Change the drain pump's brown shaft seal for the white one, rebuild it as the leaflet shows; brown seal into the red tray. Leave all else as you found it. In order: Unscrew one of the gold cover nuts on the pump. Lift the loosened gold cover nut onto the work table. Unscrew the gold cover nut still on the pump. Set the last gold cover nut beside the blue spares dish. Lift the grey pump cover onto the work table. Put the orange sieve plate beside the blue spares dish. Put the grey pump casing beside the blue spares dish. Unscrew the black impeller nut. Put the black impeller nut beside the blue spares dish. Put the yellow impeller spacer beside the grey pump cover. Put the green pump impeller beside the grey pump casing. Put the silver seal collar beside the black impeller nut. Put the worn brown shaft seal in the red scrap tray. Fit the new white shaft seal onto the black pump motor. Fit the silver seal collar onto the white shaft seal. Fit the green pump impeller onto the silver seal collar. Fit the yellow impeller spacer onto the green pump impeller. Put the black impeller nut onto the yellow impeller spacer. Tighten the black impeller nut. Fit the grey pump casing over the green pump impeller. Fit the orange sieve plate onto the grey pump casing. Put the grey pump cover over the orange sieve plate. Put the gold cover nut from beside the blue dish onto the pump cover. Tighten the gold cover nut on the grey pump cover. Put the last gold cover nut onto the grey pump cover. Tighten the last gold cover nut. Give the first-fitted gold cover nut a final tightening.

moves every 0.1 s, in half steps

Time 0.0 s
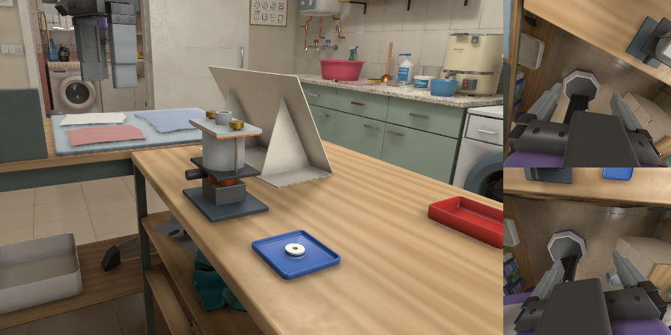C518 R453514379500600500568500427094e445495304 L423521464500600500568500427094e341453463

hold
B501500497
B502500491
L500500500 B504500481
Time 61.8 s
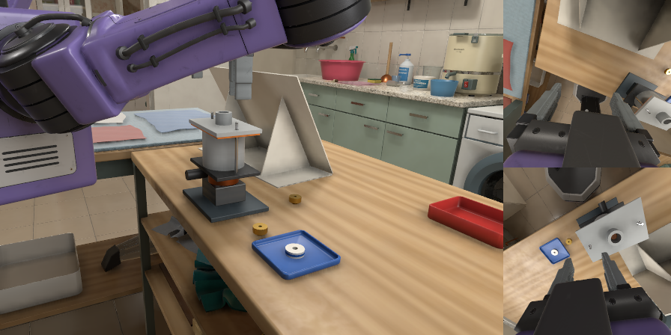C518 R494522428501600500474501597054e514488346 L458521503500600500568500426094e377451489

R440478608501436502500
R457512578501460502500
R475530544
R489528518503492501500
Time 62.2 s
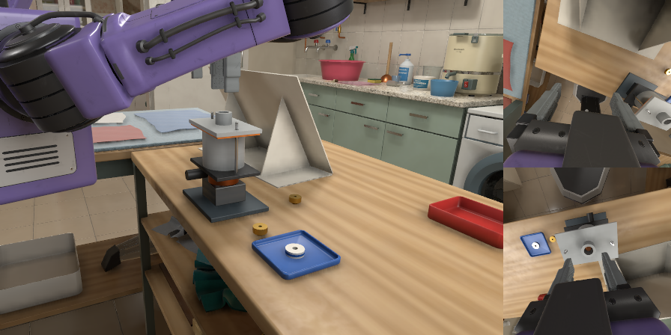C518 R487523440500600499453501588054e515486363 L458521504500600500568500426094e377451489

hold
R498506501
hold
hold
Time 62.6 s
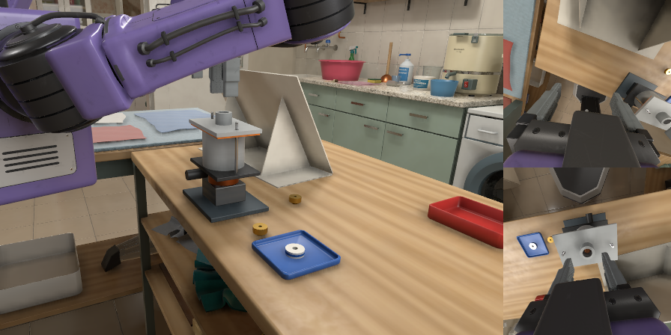C518 R487525441500600500452500588054e515487363 L458521503500600500568500426094e377451489

hold
R501522502
R501544502
R501564502
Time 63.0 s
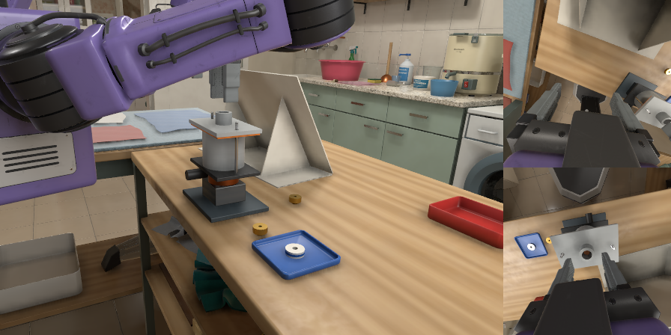C518 R487529441500600500452500588054e516488363 L458521503500600500568500426094e377451489

R500566500
R500556500
R499542498e507528501
R499524498
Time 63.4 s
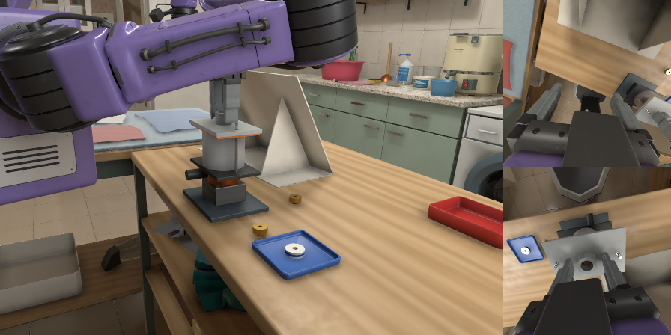C518 R487538441500600500452500588054e517493363 L458521503500600500568500426094e377451489

hold
hold
hold
R500500500500500500460
R498500501500500500460
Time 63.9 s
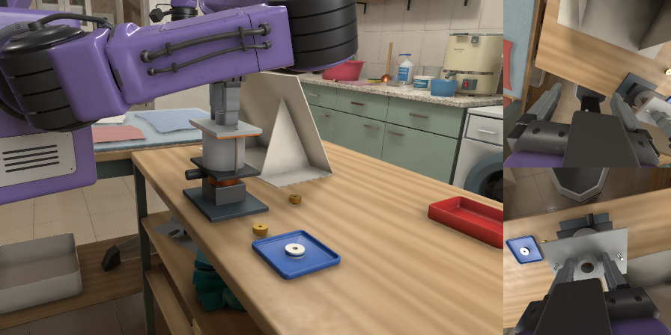C518 R487538441500600500452500588048e517495363 L458521503500600500568500426094e377451489

R498500501500500500460
R498500501500500500490
R500496500500500500490
R500474500500500500490
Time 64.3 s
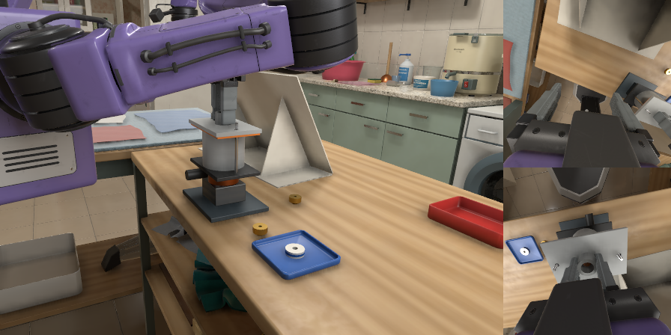C518 R487538441500600500452500588033e517495363 L458521503500600500568500426094e377451489

R503444501
R505402501
R513368502e477432504
R526348506e470424508
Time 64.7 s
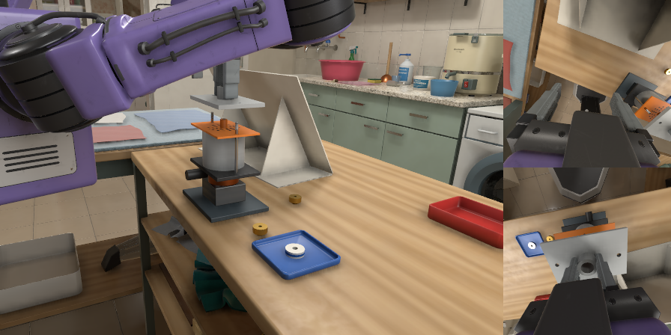C518 R489522441500600500452500588033e515487363 L458521503500600500568500426094e377451489

R545342511e466424513
R571350515e463428516
R593364518e465436523
R619390522e464444530
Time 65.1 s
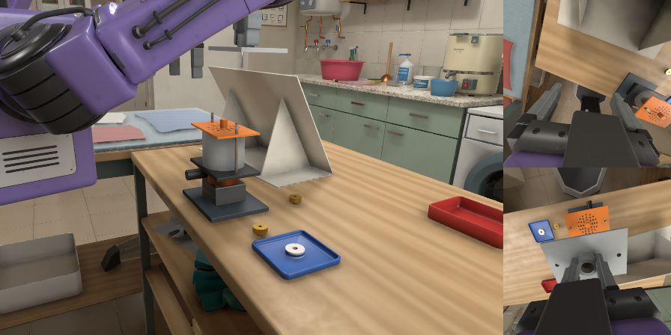C518 R500498444499600500452500588033e510476366 L458521503500600500568500426094e377451489

R637420526e466452538
R650466529e475472544
R655508529e492502551
R645558528
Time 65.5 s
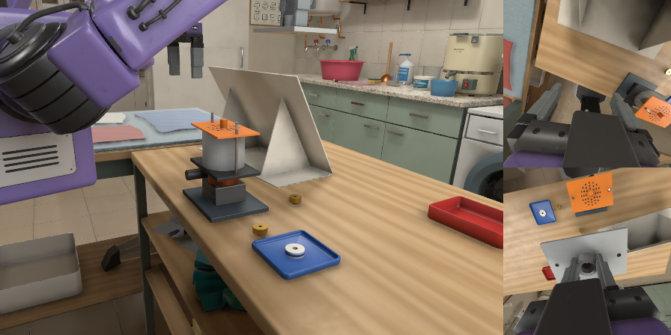C518 R524492449499600500452499588033e505470373 L458521503500600500568500426094e377451489

R628598523
R605632518
R582650515
R562662511e543592494
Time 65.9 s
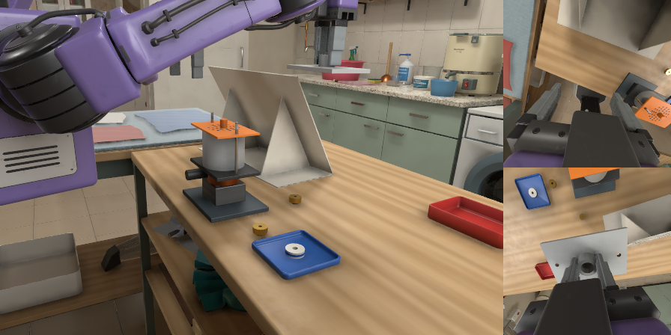C518 R541513452499600500452500588033e510481377 L458521503500600500568500426094e377451489

R544668509
R529672506
R518674503
R508674502e521584481
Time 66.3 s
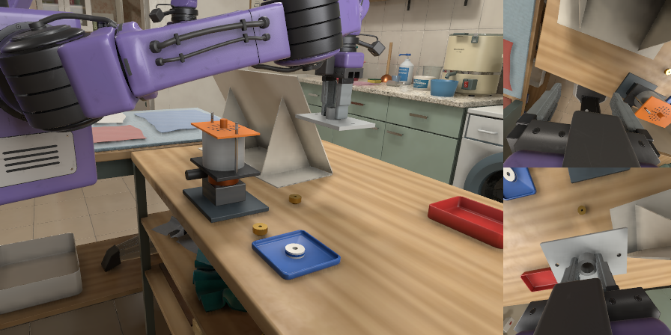C518 R546540453500600500452500588033e516494376 L458521503500600500568500426094e377451489

R503674501e517584486
R500670500e512582489
R497662499e508570498
R497636499e504558500
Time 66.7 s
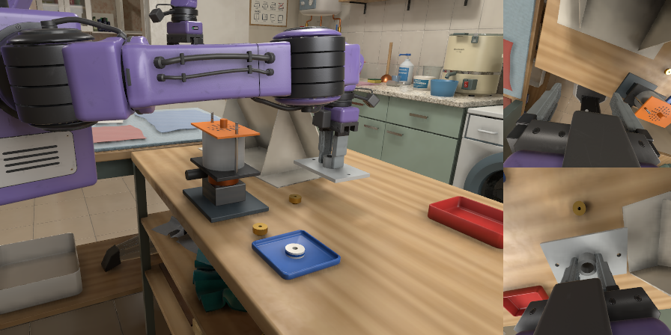C518 R547567453500600500452500588033e518507374 L458521503500600500568500426094e377451489

R496608498e501548497
R499574498
R497548499
R498526501
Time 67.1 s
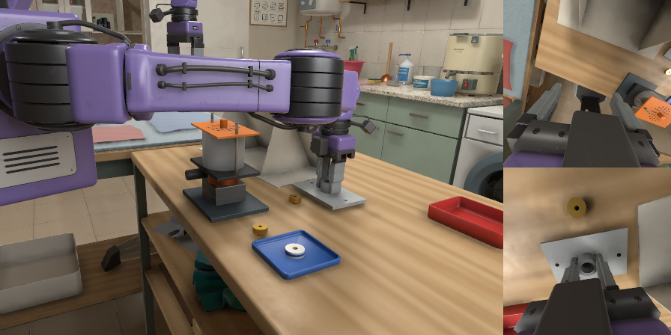C518 R546579453500600500452500588033e518514374 L458521503500600500568500426094e377451489

hold
hold
hold
hold
R500500500500500500514
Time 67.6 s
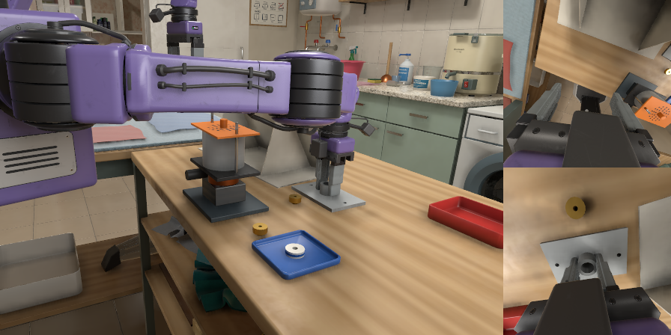C518 R546580453500600500452500588033e518514375 L458521503500600500568500426094e377451489

hold
hold
hold
R499486498
R499462498
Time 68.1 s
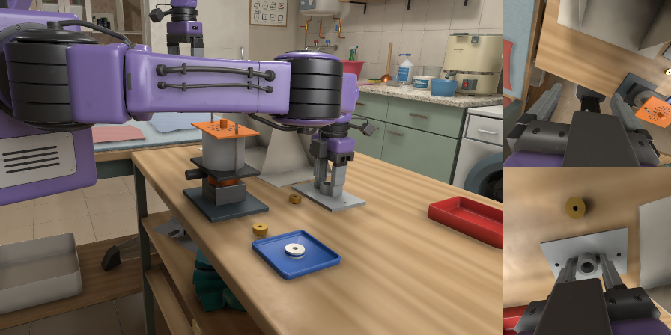C518 R546580453500600500452500588047e518514375 L458521503500600500568500426094e377451489

R497426499
R490388499e501450495
R477362497e500444488
R463350491
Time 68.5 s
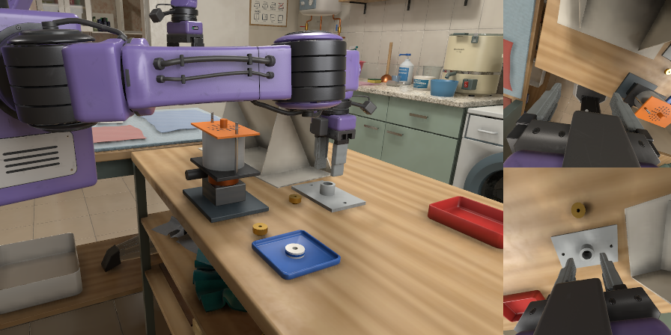C518 R545565453500600501452500588047e518507373 L458521503500600500568500426094e377451489

R443350489
R427358484
R406368480498500501500
R392380476e488436470
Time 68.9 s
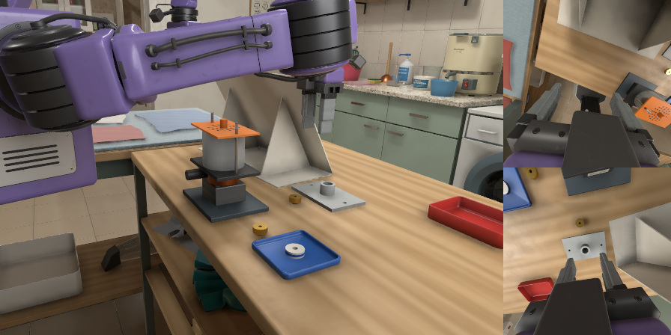C518 R534541451501600501452499588047e517495368 L458521503500600500568500426094e377451489

R377394474498500501489
R366410471
R356428469
R349446469
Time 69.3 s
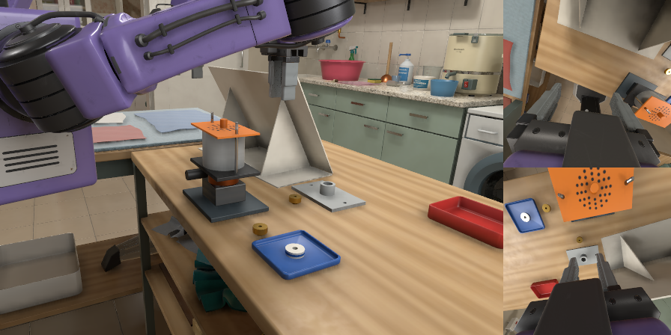C518 R514525446501600501452500588036e515486363 L458521503500600500568500426094e377451489

R351472470e483460487
R362500473e490476494
R393526478e497494499
R432542486e504508502
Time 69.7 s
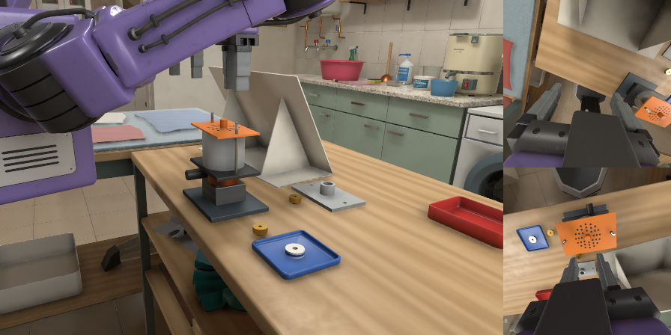C518 R491523442501600501452500588036e512480361 L458521503500600500568500426094e377451489

R468540493
hold
R497512499
hold
